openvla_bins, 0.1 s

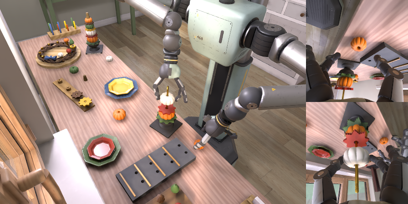R 64 -21 979, -7 97 24, 99 9 -8, 60, tips 0 -40 145, 23 78 145, 0 37 147, -23 78 145. L 207 153 974, -37 53 76, -45 62 -65, 86, tips 0 53 145, 23 -103 129, 0 -50 147, -23 -102 129. Base. Camera 839, -1 -73 -68

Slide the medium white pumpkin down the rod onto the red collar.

128 133 133 128 128 128 92 128 128 128 128 128 128 128 128 128 128 128 128 128 128 128 128 128 128 174 128 128 128 128 128 128 128 128 128 128 128 128 128 128 128
